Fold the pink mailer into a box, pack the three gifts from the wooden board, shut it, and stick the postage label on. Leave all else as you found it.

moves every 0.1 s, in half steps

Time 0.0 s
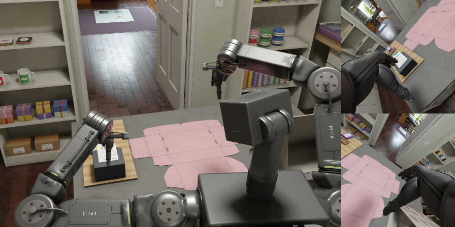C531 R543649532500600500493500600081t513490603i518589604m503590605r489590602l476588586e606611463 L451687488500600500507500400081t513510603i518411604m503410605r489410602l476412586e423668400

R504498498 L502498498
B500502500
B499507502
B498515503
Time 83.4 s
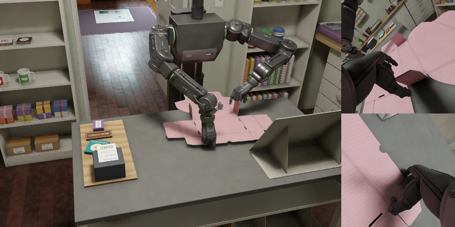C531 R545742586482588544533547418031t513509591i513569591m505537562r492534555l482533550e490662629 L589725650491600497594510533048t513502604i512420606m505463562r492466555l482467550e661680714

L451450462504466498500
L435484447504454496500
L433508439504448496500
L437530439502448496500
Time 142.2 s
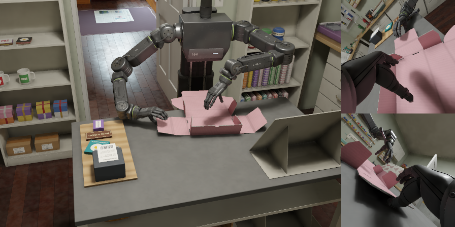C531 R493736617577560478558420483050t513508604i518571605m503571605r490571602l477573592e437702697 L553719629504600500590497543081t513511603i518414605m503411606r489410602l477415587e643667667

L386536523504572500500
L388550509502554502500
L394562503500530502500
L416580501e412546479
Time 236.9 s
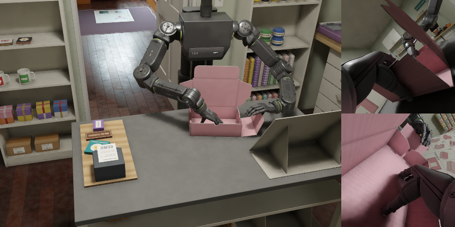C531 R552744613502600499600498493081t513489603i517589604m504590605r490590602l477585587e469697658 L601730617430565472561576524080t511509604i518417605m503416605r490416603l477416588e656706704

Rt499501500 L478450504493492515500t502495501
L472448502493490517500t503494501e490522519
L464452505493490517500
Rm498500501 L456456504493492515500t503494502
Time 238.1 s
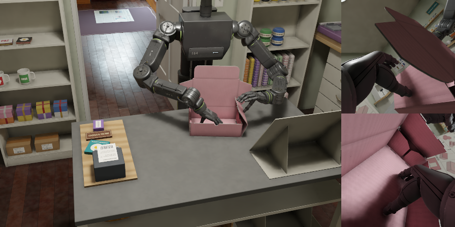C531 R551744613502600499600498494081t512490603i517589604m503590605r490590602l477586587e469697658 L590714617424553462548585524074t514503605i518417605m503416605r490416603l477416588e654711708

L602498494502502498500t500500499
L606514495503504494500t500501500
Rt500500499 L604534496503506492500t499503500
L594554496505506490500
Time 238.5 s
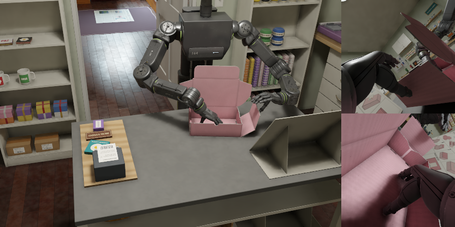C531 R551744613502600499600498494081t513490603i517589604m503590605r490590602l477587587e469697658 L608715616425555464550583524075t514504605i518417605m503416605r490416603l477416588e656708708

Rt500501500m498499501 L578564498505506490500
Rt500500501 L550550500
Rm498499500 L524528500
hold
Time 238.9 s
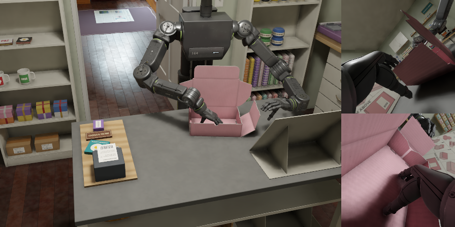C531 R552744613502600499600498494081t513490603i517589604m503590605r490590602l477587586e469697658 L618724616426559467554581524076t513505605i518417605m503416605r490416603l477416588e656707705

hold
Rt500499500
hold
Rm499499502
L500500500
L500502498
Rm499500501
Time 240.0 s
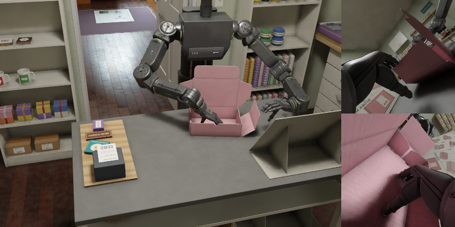C531 R552744613502600499600498494081t513489603i517589604m503590605r490590602l477587586e469697658 L618726615427560468555580524073t513504605i518419605m503417605r490416603l477416588e655707705

L498530496t500490499i500512500m500512500r500511500l500508503
L494530495500500498500t500491499i500506500m500511500r500510499l500508503
L470522496t500493499i500504500m500505500r500504499l500507502
L446514500i500502500m500502500r500503500l500504501
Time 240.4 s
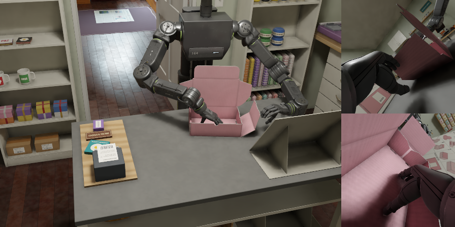C531 R552744613502600499600498494081t513489603i517589604m504590605r490590602l477587586e469697658 L616731615427561468556579524052t513493604i518428605m503429605r490427602l477426591e653709703

L428506504t500495500i500505500m500502500
L422502504t500499500i500501500m500501500
L422502504497496506500r500501500e483522511
L430500506495492512500i500498500
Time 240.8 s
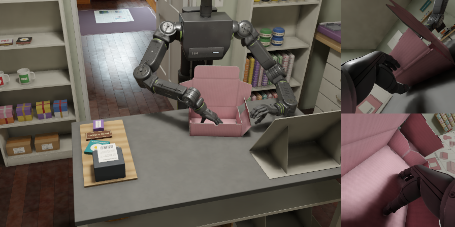C531 R552744613502600499600498494081t513489603i517589604m503590605r490590602l477587586e469697658 L603731615427559466554580524049t513491604i517430605m503430605r490429602l477427592e650712705

L446492504495494512500t500501500i500498500
L462482503
L472474502
L470472502500500500500
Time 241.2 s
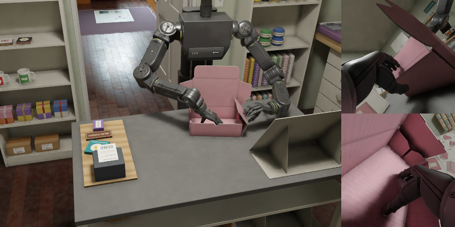C531 R552744613502600499600498494081t513489603i517589604m503590605r490590602l477587586e469697658 L596728616425556464550583524050t513492604i517429605m503430605r490429602l477427592e649715707

Rm498499501 L468474501502502494500
L464478497505506488500i501500501
L461484495510514479500
L461490493514518473500
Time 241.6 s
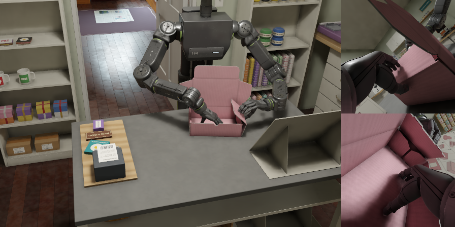C531 R552744613502600499600498494081t513489603i517589604m503590605r490590602l477587586e469697658 L589725616428563470558578525050t513492604i518429606m503430605r490429602l477427592e650713705

L469494494512518471500
L480496496510514473500
L486498497508514475500i500501499
L486500497506512477500
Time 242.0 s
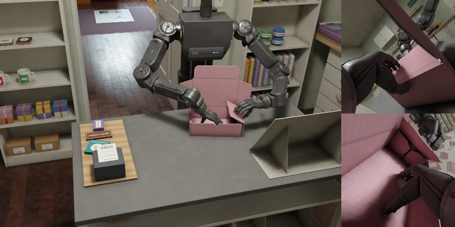C531 R552744613502600499600498494081t513489603i517589604m503590605r490590602l477587586e469697658 L586725615437575480572566523050t513492604i518429606m503430605r490429602l477427592e652707698

Rt500501500m499500502 L488502497506514477500
L490502497506512477500e501470466
L490502497506512477500e501468466
L492502497506512477500
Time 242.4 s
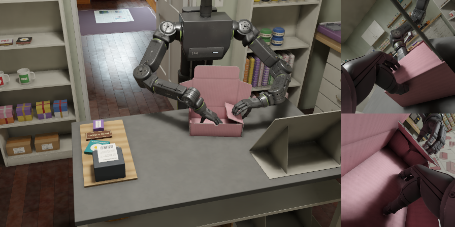C531 R551743613502600499600498494081t513490603i517589604m503590606r490590602l477587586e469697658 L584725615447584487582555519050t513492604i518429605m503430605r490429602l477427592e652702692

R500512502t500499500m498499501 L494504497504512478500
L494506498504514478500
Rm498499500 L496506498504514478500
L496508498504512478500
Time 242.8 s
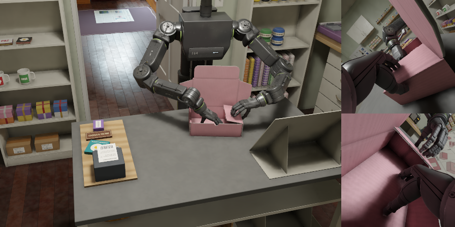C531 R552744613502600499600498494081t513489603i517589604m503590605r490590602l477587586e469697658 L584726614458590494589543514050t513492604i518430605m503429605r490429602l477427592e651698687

L496508498504512476500
L494508500502512476500
L496508500502512476500
Rt500501500 L496508500502514476500
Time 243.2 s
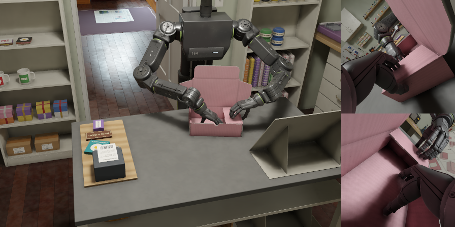C531 R552744613502600499600498494081t513489603i517589604m503590605r490590602l477587586e469697658 L583728614471596497595530507050t513492604i518430605m503429605r490429602l477427592e649694682

L496510500502516474500m501501500
Rm499499501 L494514500502516470500
L494518500501514468500e483468467
Rm499499501 L492518499501510468500e485464469
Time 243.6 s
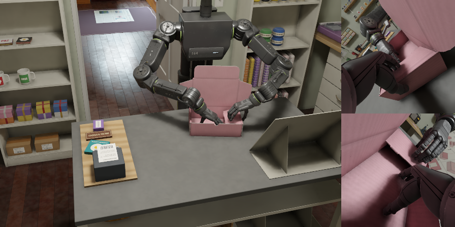C531 R551744613502600499600498494081t512489603i517589604m503590605r490590602l477587586e469697658 L583731615488599500599512499050t513492604i518430605m504430605r490429602l477427592e646691677

L494518498500504474500e488470475
L494520498500502480500
Rt501501500 L496522498499500488500
L498522500
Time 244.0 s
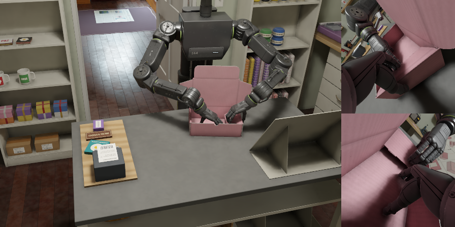C531 R551744613502600499600498494081t513489603i517589604m503590605r490590602l477587586e469697658 L582734614499600500600501497050t513492604i518430605m504429605r490429602l477427592e644687674

L500516500
L500510502500500498500m499500500
Rt500501500m499498502 Li499499500
Rt500502500
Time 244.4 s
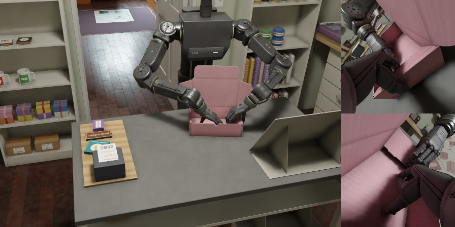C531 R551744613502600499600498494081t513491603i517589604m503590605r490590602l477587586e469697658 L582736614500600500600500497051t513492604i517429605m503429605r490429602l477427592e643688674

Rt500503501
Rt500501501 Li500500501m500500501
Rt500499500
Rt500498500
Lm500501500
Rt500498499
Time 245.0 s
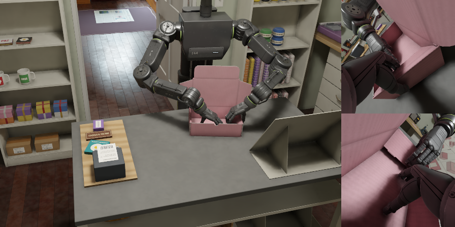C531 R552744613502600499600498494081t513490603i517589604m503590605r490590602l477587586e469697658 L582735614500600500600500497051t513492604i517429606m503429606r490429602l477427592e643688674

L502504500t500496501i500497500r500503500l500503500
L504512502t500494500r500505500l500505500
L504520502i500497499r500505500l500505500
Rt500500501 L506526503t500500499i500498500r500501500l499500500
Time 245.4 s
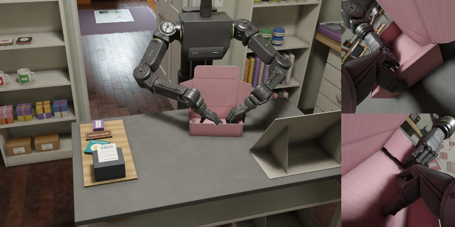C531 R552744613502600499600498494081t513489602i517589604m503590606r490590602l477587586e469697658 L582737614500600500600500497048t513488604i517426605m503429605r490433602l477432592e643688674

L506528502t500494500i500502500m500503500l500498500
Rm500498501 L508524501t500493499i500504500m500504499r500501500l500499500
L508518499r500501500l500501500
L508512501t500494500i500504500m500504500l500503500
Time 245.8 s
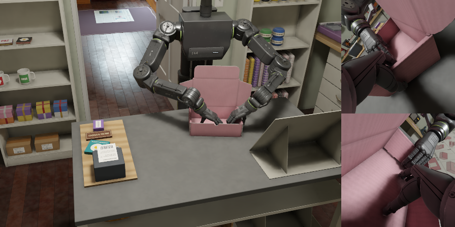C531 R552744613502600499600498493081t513489603i517589604m504590605r490590602l477587586e469697658 L584741614500600500600500497040t513483604i517429605m503432604r490433602l477431592e643690675

L508508501t500494500i500504500r500502500l500503500
L508504501t500493499i500505499m500504500l500503500
L508500499t501492499i500505500m500506500l500503500
Rt499501500m499498501 L508498499t501491498i500506499m500507499r500502500l500504500
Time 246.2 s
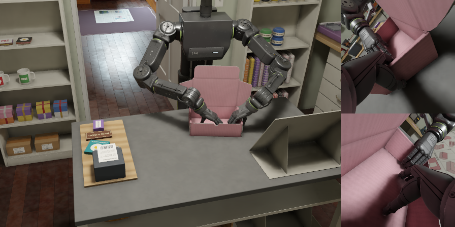C531 R552744613502600499600498493081t513489603i517589604m504590605r490590602l477587586e469697658 L585742614500600500600500497031t513478604i517434605m503435605r490435602l477435592e643690675

L508498499t501491498i500506499m500507499
L508496501500498500500t501490498i500506499m500508499r500502500l500503500
L508496501t501490498i500506500m501508499r500502500l500503500
Rm499498501 L508496501t501489497i500507499m501509498r500502500
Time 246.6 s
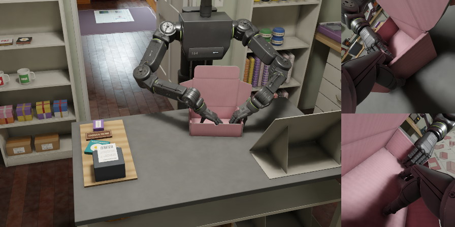C531 R551744613502600499600498493081t513490603i517589604m504591605r490590602l477587586e469697658 L586741614500600500600500498024t513474603i517437605m503437606r490437602l477439592e644690676

L508498501t501488497i500509499m501510498r500502500l500503500
L506500502t501487496i500509498m500511497r500503500
L504502502t501485495i500510498m500511497
Rm499495501 L504504500t501484495i500511498m500512497r500503499l500502500
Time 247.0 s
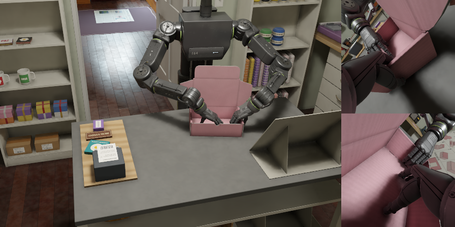C531 R552744613502600499600498493081t512491603i517589604m503592605r490590602l477587586e469697658 L586741614500600500600500498023t513474603i518438605m503438606r490438602l477441592e644690676

Lt502483494i500511498r500504499
Rm499494502 Lt502482493i500512497m500513496
Rt501500499m499493502 Lt502480492
Rt501501499
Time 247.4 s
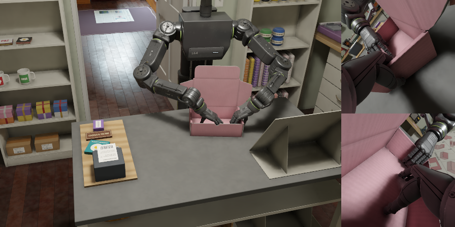C531 R552744613502600499600498494081t512491603i517589604m503592604r490590602l477587586e469697658 L586742614499600500600501498022t513473603i518439605m503439605r490439602l477442592e644690676

Rm500492502 Lt502479491i499513497m501513496l500502500
Rt501503501 Lt502477491i499513497m501513496
hold
Rm500492502 Lt502476490i500513497m500512496r500503500l501502500
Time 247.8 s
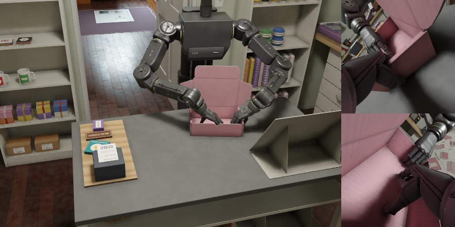C531 R552744613502600499600498494081t513491603i517589604m503591605r490590602l477587586e469697658 L587742614500600500600500498016t513470603i517442604m504442605r490441602l477444592e644690676

Rt501503501m500491503 Lt503476489i500514497m500513496r500503500l501503499
Lt503475488i500514496m500513496r500503500
Lt503474487r500503499
Lt503473486i499512496m501511496r500503499
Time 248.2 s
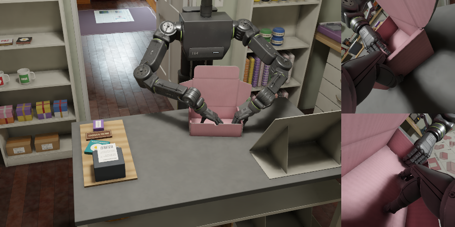C531 R552743613502600499600498493081t514493603i517589604m503589606r490590602l477587586e469697658 L588742614500600500600500498004t513465602i518449603m503448604r490445601l478446591e644690676

Lt503476487i499511496m501509496r500503500
Lt503475486i499512496m501510496r500502500
Lt503474485m500511496r500502500
Lt504472484i500514495r500503499
Rm499494501 Lt504471483m500512495
Lt505470482i500515494m500513495
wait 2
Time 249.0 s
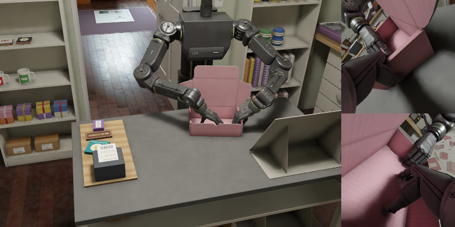C531 R552744613502600499600498493081t513493604i517589604m503589605r490590602l477587586e469697658 L588742614500600500600500498003t513465602i516449604m502449605r489448601l478446591e644690676

hold
Lt502483492i500508497m501507497r500501500
Rm500495502 Lt500499500i501500500m501500500r500499500
Rt500500499 Lt500501500i500499500m500499500l500499500
L496500500t500501500i500498500m500498500r500498500l500498500
Rt500501500 Lt500501499i499498500m500498500r500497500l500497500
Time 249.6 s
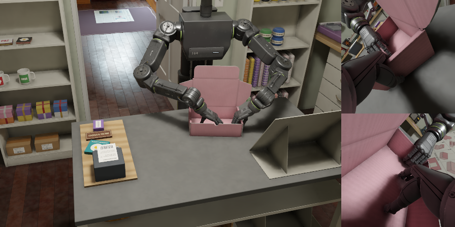C531 R552744613502600499600498493081t513494603i517589604m503590605r490590602l477587586e469697658 L587742614500600500600500498008t513469603i517448604m502448605r489447601l478446591e644690676

Rt500499501 Lt500501499i500497500m500497500r500497500l500496500
Rt499498501m500494501 Lt500507500i500495501m500495500r500496501l500496500
Rt499497500 Lt500510501i501496501
Rt499497499 Lt500509502m501497500l499499501
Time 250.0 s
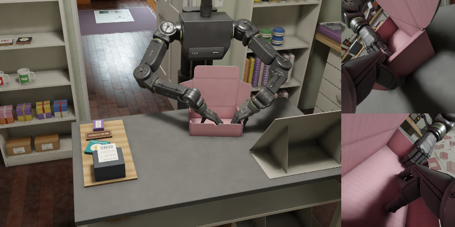C531 R552744613502600499600498493081t513493604i517589604m503589605r490590602l477587586e469697658 L587742614500600500600500498019t513474603i516443605m502443605r489443602l478441591e644690676

Lt500505501m501499500l499499501
L498478502
L496442504
L496408504e519450490
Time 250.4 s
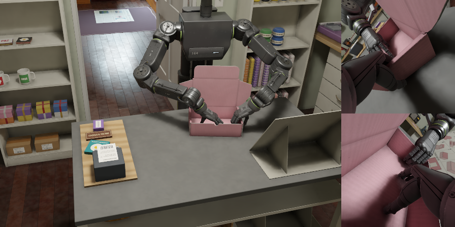C531 R552744613502600499600498493081t513491603i517589604m503590605r490590602l477587586e469697658 L587738614500600500600500498024t513479604i517443605m503442605r489442602l477440592e645689676

Rt501500500m500495502 L500394506e525432488
Rt500501500 L512408503e525430492
L524440504e522448498
Rt500502500 L528478504e514476503
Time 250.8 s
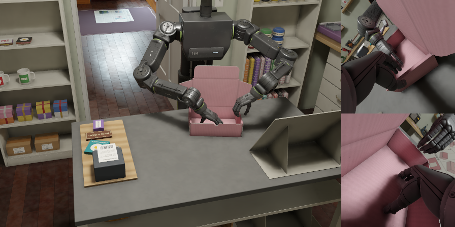C531 R552744613502600499600498493081t513492603i517589604m503590605r490590602l477587586e469697658 L588723615500600499600500498024t513479604i517443605m503442605r489442602l477440592e650678675

Rm500494502 L520508502e506496503
L508524501
L502530500
Rt501502501 L498528502
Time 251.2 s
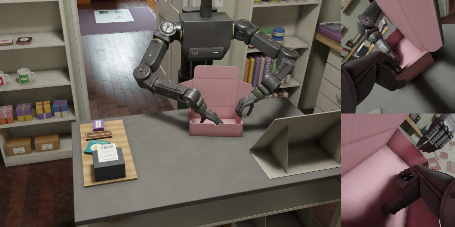C531 R552744613502600499600498493081t513493603i517589604m503590605r490590602l477587586e469697658 L591725615500600500600500498024t513479604i517443605m503442605r489442602l477440592e651678676

Rm500494502 L500524502
L502526502i501499501
Rt501501500 Li501498502
Rt501500500 L504506500i501497502m500498501
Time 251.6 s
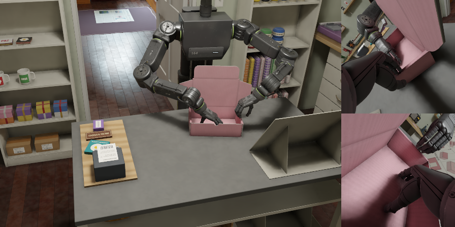C531 R551744613502600499600498493081t513494604i517589604m503591605r490590602l477587586e470697658 L590725615498600499600502498023t513479604i517444604m503444604r489442602l477440592e651679676

Rm501492502 L504476502m500498502
L502462502i501496502m500498502
Rt501500500 L500462502i500498501m500500501
Li500501500m500501500
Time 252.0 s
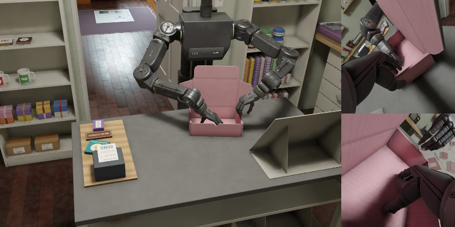C531 R552744613502600499600498493081t514493603i517589604m504589605r490590602l477587586e469697658 L591721615500600500600500498026t513479604i518441606m503442606r489442602l477440592e651677676

Lm500501499
hold
Rt500501500m499493502
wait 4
Rm500493501
hold
hold
Rt500502501
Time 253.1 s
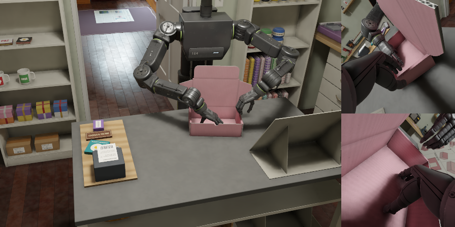C531 R552744613502600499600498493081t513493603i517589604m503589605r490590602l477587586e469697658 L591720615500600500600500498024t513479604i518442606m503443605r489442602l477440592e651676676

Rm500494502
hold
Rt500501500
hold
hold
hold
hold
hold
Rt499501500
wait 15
Rm499493502
hold
hold
hold
hold
hold
Rm500493502
hold
hold
hold
hold
hold
hold
hold
hold
Rt500501500
hold
hold
hold
hold
hold
hold
hold
hold
Rm500494501
hold
hold
hold
hold
hold
hold
Rm500494502
hold
hold
hold
hold
Rt501500500m500493502
hold
hold
hold
hold
hold
hold
hold
hold
Rt500501500
hold
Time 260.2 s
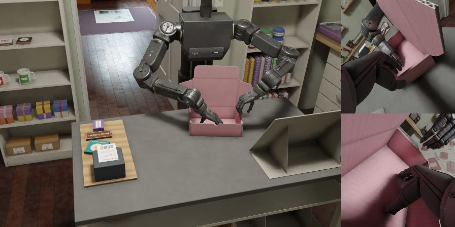C531 R552744613502600499600498493081t513493603i517589604m503590606r490590602l477587586e469697658 L591720615500600500600500498024t513479604i518442606m503443605r489442602l477440592e652676676

Rm499493503
hold
Rt500500501
Rt499497501
Rt499496500
Rm500494501
Rt499500500i500499500r500499500l500499501 Li500499499m500499500r500499500l500499500
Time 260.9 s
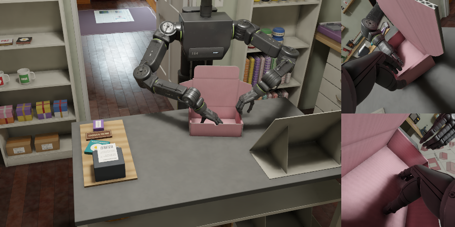C531 R552743613502600499600498493081t513490603i517589604m503589606r490590602l477587586e469697658 L591720615500600500600500498024t513479604i518442606m503443605r489442602l477440592e651676676

R496502502t500510501i500494501m500493499r500494500l500495503 L498500498500500502500t500503500i500497499m500497500r500497500l500497500
R496486502t500516501i500489501m500488500r500488500l500491504 L496500496500498504500m500497500
R494452502500500504500i500486501r500488500l500491504 L494500495500496506500
R490414503500500500500t500512500i500488500m500489500r500488500l500491503 L492500497500494506500
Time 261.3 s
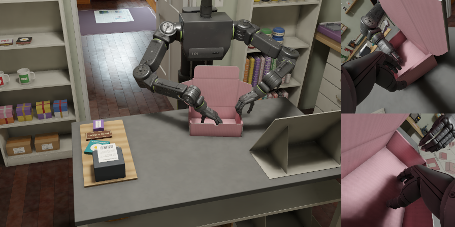C531 R551739613501600500600499493060t513505604i517576606m503578606r490578602l476578591e469696657 L590720614497600500600503500030t513482604i518439605m503440605r489439602l477437592e651677676

R480388504500500496500t500506500i500489500m500489500r500488500l500491501 L492500499498494506500
R474380502500500494500t500507500i500496500m500489500r500490500e469450490 L490500499498494506500
R452400502502500494500i500495500m500495500r500495500l500495500 L492500497498494506500
R424434498502500494500t500501500i500499500m500500499r500497500 L492502495501494508500
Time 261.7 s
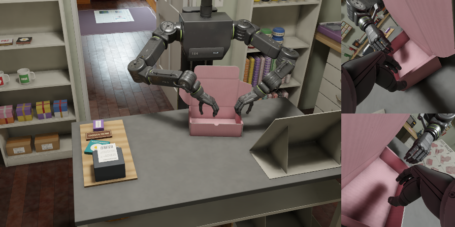C531 R546721613504600499600496493043t513512604i517568605m503568606r490567602l477569592e463688656 L589721613494600500600506503030t513482604i518439605m503440605r489439602l477437592e651678676

R396474498502500494500t501517497i500490499m500497499 L491502493501494508500
R382504500501500492500t500501500i500498500m500497500 L490500495501494508500
R402514500t501510499i500494500m500495500
R442512501t500492501i500503500m500499500 L496500500
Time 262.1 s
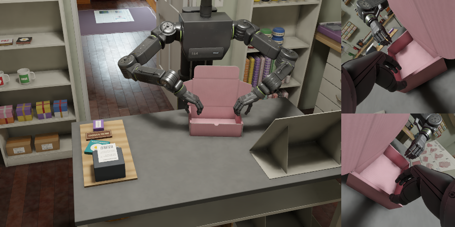C531 R528720613508600500599492493031t513520604i517562605m503565605r490566602l477568592e450686664 L587721612490599500599510506030t513482604i518439605m503440605r489439602l477437592e651679676

hold
hold
R502500502
hold
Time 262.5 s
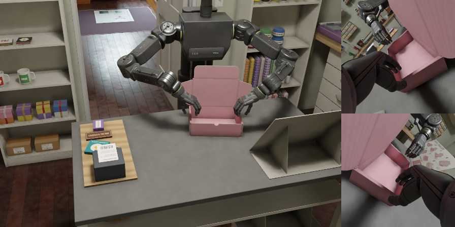C531 R527721613508600500599492493040t513513604i517566605m503565605r490566602l477568592e449686665 L587721612489599500599511506030t513482604i518439605m503440605r489439602l477437592e650679676

hold
L500498504
L500498504
L500498504
L500498504
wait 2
